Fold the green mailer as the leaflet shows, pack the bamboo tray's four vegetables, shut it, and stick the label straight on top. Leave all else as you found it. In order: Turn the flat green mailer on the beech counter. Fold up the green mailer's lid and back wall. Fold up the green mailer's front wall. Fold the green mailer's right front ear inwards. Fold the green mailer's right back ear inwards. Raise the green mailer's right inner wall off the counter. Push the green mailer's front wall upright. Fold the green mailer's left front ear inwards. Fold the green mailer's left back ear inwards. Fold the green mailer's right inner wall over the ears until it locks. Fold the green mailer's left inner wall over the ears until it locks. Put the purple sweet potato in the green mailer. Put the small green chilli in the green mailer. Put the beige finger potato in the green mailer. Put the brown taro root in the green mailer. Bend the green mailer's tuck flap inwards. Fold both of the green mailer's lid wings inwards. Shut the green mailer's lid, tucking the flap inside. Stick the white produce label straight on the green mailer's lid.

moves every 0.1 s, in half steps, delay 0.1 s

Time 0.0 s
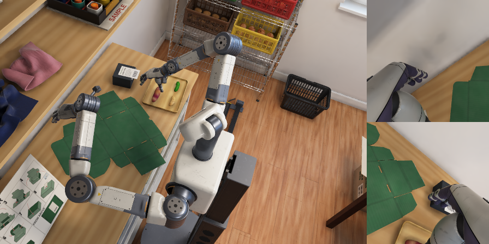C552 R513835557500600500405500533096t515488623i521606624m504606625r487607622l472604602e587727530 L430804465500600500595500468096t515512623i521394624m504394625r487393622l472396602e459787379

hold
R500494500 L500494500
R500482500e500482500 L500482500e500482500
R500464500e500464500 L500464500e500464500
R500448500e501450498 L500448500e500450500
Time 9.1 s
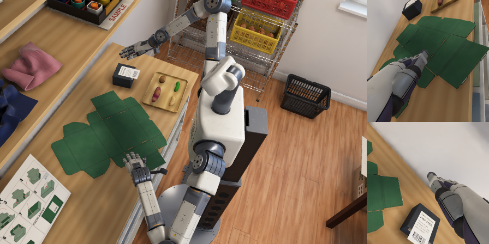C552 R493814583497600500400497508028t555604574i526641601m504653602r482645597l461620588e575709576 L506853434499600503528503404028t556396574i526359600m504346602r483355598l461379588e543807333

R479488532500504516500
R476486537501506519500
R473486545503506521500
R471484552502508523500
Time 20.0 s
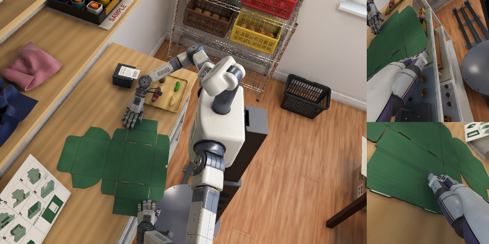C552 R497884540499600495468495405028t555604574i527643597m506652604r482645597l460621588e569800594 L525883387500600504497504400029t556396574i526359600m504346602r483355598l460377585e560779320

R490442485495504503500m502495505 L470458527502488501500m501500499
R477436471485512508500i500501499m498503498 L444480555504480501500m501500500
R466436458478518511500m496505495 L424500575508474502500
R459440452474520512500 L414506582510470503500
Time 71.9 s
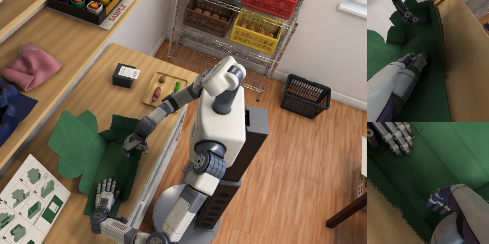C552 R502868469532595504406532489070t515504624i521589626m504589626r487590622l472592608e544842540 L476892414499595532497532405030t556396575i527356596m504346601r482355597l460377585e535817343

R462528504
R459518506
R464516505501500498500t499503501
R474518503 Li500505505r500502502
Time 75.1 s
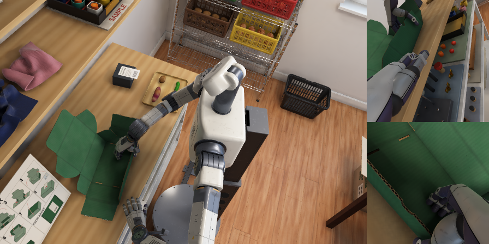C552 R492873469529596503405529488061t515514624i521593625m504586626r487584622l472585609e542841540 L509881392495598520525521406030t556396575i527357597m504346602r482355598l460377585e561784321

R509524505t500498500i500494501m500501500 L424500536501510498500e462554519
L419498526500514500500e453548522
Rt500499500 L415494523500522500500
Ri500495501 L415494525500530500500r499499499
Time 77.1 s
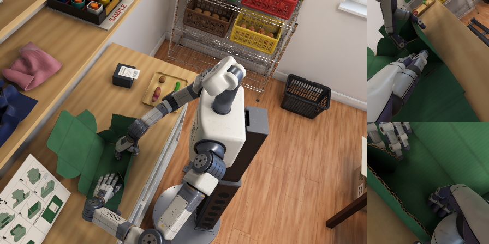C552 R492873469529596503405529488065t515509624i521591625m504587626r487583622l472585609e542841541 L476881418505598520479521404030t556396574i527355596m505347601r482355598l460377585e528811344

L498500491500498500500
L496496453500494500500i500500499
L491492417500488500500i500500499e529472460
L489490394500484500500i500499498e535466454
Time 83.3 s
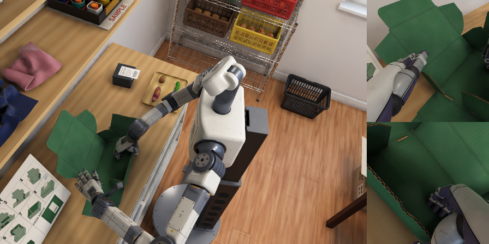C552 R492873469529596503405529488065t515509624i521591625m504587626r487583622l472585609e542841540 L465855414515589543582513444030t556396574i527355595m504347602r482356598l460377585e537791329

L486486482512460470500
L484484483512460470500
L483488485517460469500
L485496488522464471500
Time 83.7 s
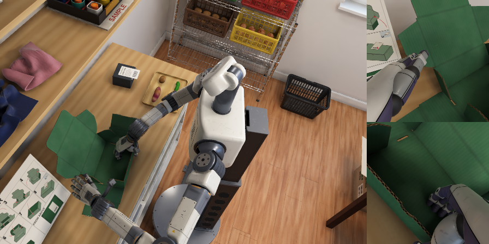C552 R492873469529596503405529488065t515509624i521591625m504587626r487583622l472585609e542841540 L462852411519581555595499469030t556396574i527355595m504347602r482356598l460377585e538788328

L488508493531472475500
L490516497539478479500
L493526504546484483500
L494532507549490486500
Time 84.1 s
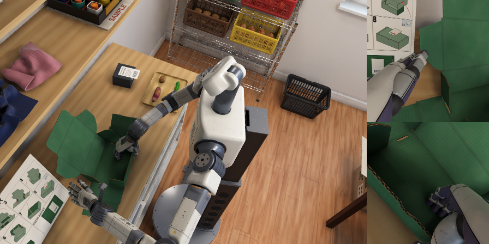C552 R492873469529596503405529488065t515509624i521591625m504587626r487583622l472585609e542841540 L460852410519564575598489485030t556396574i527355595m504347602r482356598l460377585e540793328

L495536511550492491500
L493534511552492493500e529604539
L494534513552492493500e534614551
L497534512550494493500e535612561
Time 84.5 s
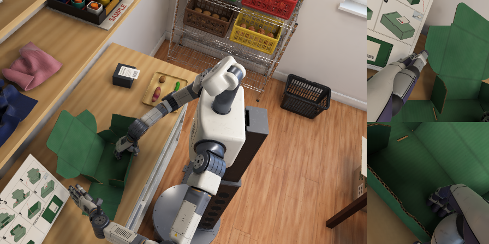C552 R492873469529596503405529488065t515509624i521591625m504587626r487583622l472585609e542841541 L460857413517534592598488486030t556396574i527355595m504347602r482356598l460377585e545813335

L498526506533494494500e525574544
hold
hold
hold
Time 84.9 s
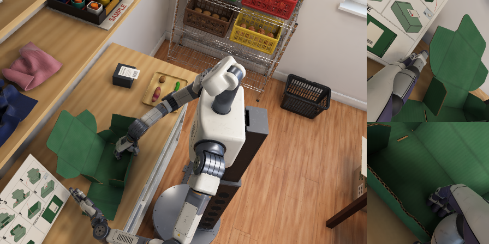C552 R492873469529596503405529488065t515509624i521591625m504587626r487583622l472585609e542841541 L460860414515515598598488487030t556396574i527355595m504347602r482356598l460377585e549822341

hold
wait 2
L495500503
hold
hold
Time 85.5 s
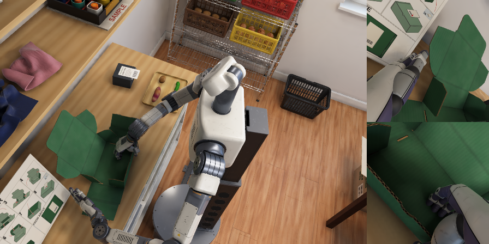C552 R492873469529596503405529488065t515509624i521591625m504587626r487583622l472585609e542841540 L459860414515516598598488487030t556396574i527355595m504347602r482356598l460377585e548822341

L498502501
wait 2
Lt504502500i500501500
Lt524521509i498504504m500503503r501500501
Lt529554526i496506506m500509506r502503502l502500500
Lt509586538i495512509m500515505r504506504l505499499
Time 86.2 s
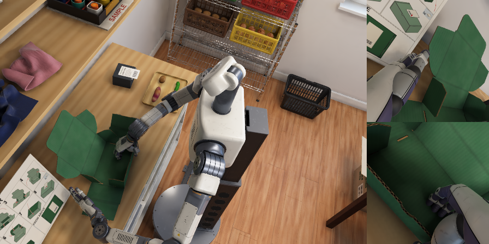C552 R492873469529596503405529488065t515509624i521591625m504587626r487583622l472585609e542841540 L459860415515516598598488487038t569406578i526358598m504348603r482355598l460377585e548822341

Lt466602533i496511508m500518503r504512505l507498499
Lt437588512i498508505r503507503l507499499
Lt446556496m500506500l505499500
Lt467528488m500502499r501503501l502499499
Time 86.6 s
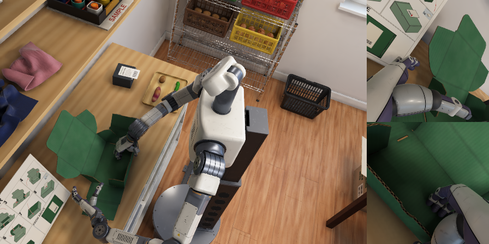C552 R492873469529596503405529488065t515509624i521591625m504587626r487583622l472585609e542841540 L459860415515516598598488487096t537518617i521369607m504368608r487366604l468376584e548822341

Lt487512491m500501500
hold
L495502503t498498501i500504504m500504504r500504503l501502503
L487502517501492496500t499495503i500504503m500502501r500504503e502510509
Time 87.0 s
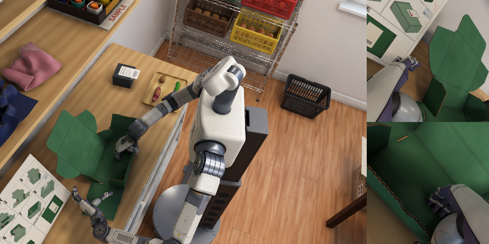C552 R492873469529596503405529488065t515509624i521591625m504587626r487583622l472585609e542841540 L459860415515516598598488487096t516536607i521370607m504369608r488369605l469375584e548822341

L478502536500484492500t499497503m500504503l501502503e504518516
L473500547501480490500t500494504i500505503m500503502e503522519
L471500548499478489500t500500501i500500501m500502501e497518518
L471500548501480490500t500497502i500503502m500501501
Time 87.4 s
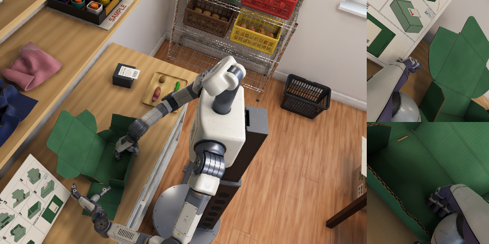C552 R492873469529596503405529488065t515509624i521591625m504587626r487583622l472585609e542841540 L455860421506515599598483497096t515531611i521376611m504374612r488373608l470378588e548826344

L474500549500484494500t500503498i500498499m500499500
L482504551500496500500i500499499
L491506549500510508500
L500510537499524512500
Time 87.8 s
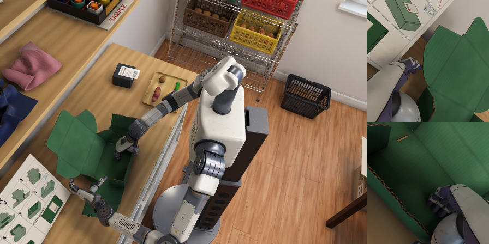C552 R492873469529596503405529488065t515509624i521591625m504587626r487583622l472585609e542841540 L451860431499515599598480504096t515532610i521374611m504373612r488373608l471379588e545828349

L510508525501530513500
L525504513500524508500
L540502505501514504500
L549500497
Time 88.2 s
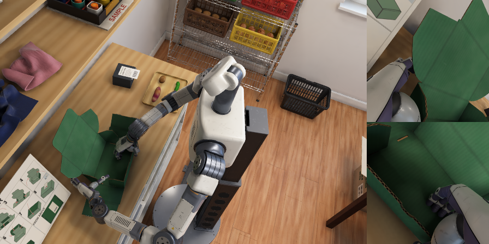C552 R492873469529596503405529488065t515509624i521591625m504587626r487583622l472585609e542841541 L454861435514515598598487488096t515533610i521374610m504373612r488373608l471379588e544831352

L549500495
L544502497499500502500e535494478
L537508500500500506500e532502488
L522516504501500511500i501501501
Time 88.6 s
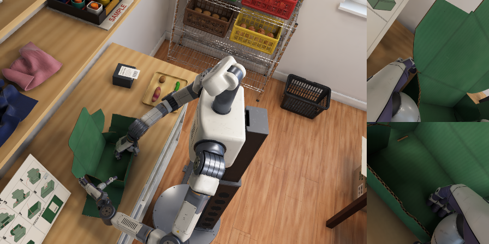C552 R492873469529596503405529488065t515509624i521591625m504587626r487583622l472585609e542841541 L464861435515515598598489487096t515533610i521374610m504373612r488373608l471379588e551830348

L509520506503500513500
L500516506501500511500
L499512504
Lt494499501
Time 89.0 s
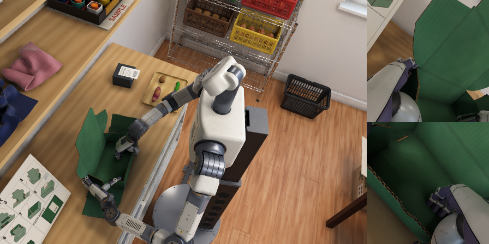C552 R492873469529596503405529488065t515509624i521591625m504587626r487583622l472585609e542841540 L466863435514515598599495487096t521534610i521374611m504373612r488373608l471379588e553833350

Lt492498501i500501500
Lt491498501
Lt489498501
Lt488498501
R509514505t500500501i500497500m500501499l500501500 Lt488498500
R509494505t500497501i500499501m500503500r500504500l500503500 Lt487498500
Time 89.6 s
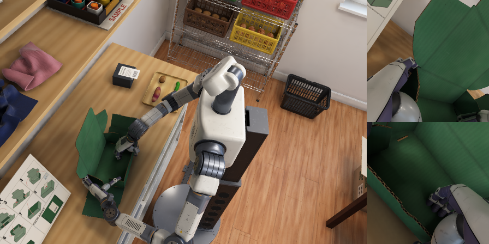C552 R492873470530595503405530488066t515509624i521592625m504587625r487583622l472585609e542841540 L466863435514516598599495486096t520533610i521375611m504373612r488373608l471379588e553833350

R510468503t500494500i500499500m500505500r500508500l501505499 Lt486498500
R508440500t500493499i500501500m500505500r500509500l500507498e471486492
R509420498501498498500t500495500 L502510501501500504500t486497501
R506414502499492502500 Lt485496501
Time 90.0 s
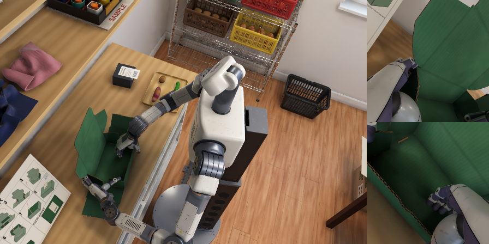C552 R494863470533594504406533488075t515502624i521592625m504592625r487592622l472592608e538839540 L466863435514515598599494486096t519534610i521375610m504373612r488373608l471379588e553833350

R502418509497480505500
R494430515495466511500l500501500 Lt484496500i501500500
R488442522492456514500 Lt484496500
R486450523491452516500 Lt483496500
